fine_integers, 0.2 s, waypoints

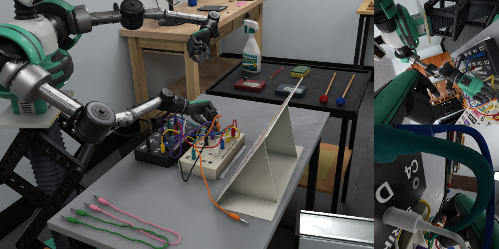R 600 39 867, 70 -39 -60, 48 88 0, 0, tips 11 37 124, 16 57 125, 7 45 62, -10 43 56, -22 42 51. L 560 202 1075, 26 -86 -43, 95 30 -1, 8, tips 15 -30 124, 15 -63 125, 6 -43 74, -10 -40 66, -22 -39 59. Base. Camera 580 -1249 1550, -6 89 -46, 100 3 -7
60015,3868,86666,5524,21624,-2793,0,1141,3678,12352,1590,5707,12540,678,4538,6236,-1003,4290,5578,-2194,4165,5054,56038,20211,107548,12468,17059,-7986,839,1535,-2991,12407,1524,-6328,12536,629,-4332,7407,-988,-4040,6579,-2151,-3878,5944,0,0,0

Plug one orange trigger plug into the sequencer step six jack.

60158,3534,85520,5518,21733,-2935,0,2204,7285,10447,2393,2032,10436,675,4540,6228,-1055,4247,5552,-2127,4084,5095,56251,20216,107440,12463,17079,-8001,850,1508,-2943,12454,1524,-6307,12587,622,-4344,7400,-995,-4031,6523,-2098,-3953,5883,5,-6,-3
